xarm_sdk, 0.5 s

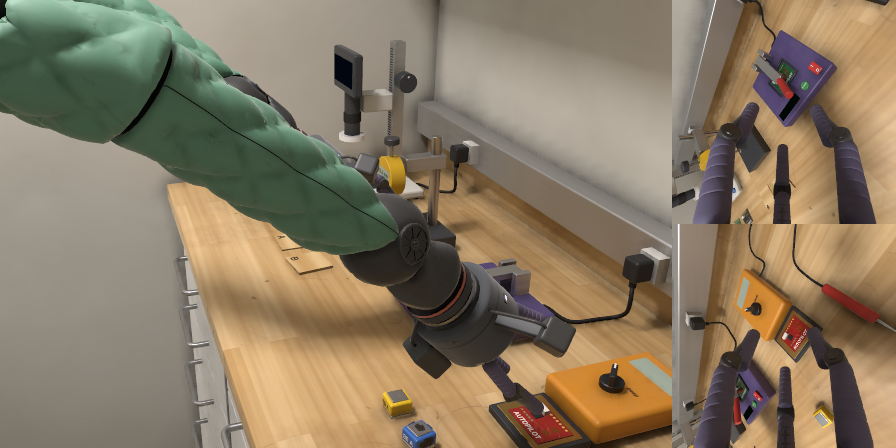R 731 -253 110, 69 4 -73, -36 -85 -39, 58. L 678 22 161, 73 -1 -68, -36 -86 -37, 62. Camera 357 -755 539, 29 86 -41, 95 -32 0
right.set_servo_cartesian([731.3, -253.0, 110.5, -151.7, -34.4, -40.1])
right.set_gripper_position(484)
left.set_servo_cartesian([678.5, 22.3, 160.8, -151.7, -39.2, -41.6])
left.set_gripper_position(520)

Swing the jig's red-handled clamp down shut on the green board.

finish()
